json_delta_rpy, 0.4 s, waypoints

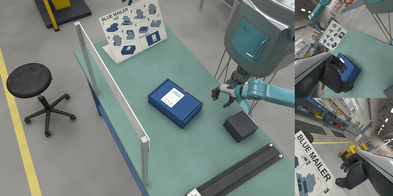R 574 -603 284, 3 -9 -100, 37 -92 10, 30, tips 15 24 125, 21 69 126, 4 70 125. L 470 218 194, 17 2 -98, -14 99 0, 40, tips 15 -19 125, 21 -74 125, 4 -74 125. Base. Camera 1079 593 1135, -27 -49 -83, -88 48 0

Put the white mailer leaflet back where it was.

{"right": {"position": {"x": -2.6, "y": 23.9, "z": -43.5}, "rotation": {"roll": -0.1, "pitch": 0.0, "yaw": 0.1}, "thumb": {"thumb_x": 0.1, "thumb_y": -0.1, "thumb_z": 0.0}}, "left": {"position": {"x": 0.3, "y": 0.2, "z": -0.2}, "thumb": {"thumb_x": 0.1, "thumb_y": 0.1, "thumb_z": 0.0}, "index": {"index_x": 0.0, "index_y": -0.3, "index_z": 0.0}, "middle": {"middle_x": 0.0, "middle_y": 0.2, "middle_z": 0.0}}}
